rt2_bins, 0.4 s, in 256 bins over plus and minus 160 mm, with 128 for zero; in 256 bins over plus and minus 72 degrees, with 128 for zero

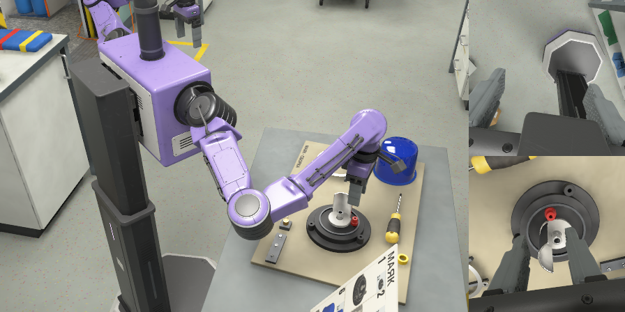R 301 -540 991, -1 1 -100, -90 -44 0, 42. L 323 275 1114, 0 0 -100, 0 -100 0, 94. Base. Camera -491 -1148 1864, 45 65 -61, 81 -59 -3

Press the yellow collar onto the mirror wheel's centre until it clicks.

0 135 73 122 127 128 85 140 128 128 128 128 128 128 0 128 128 128
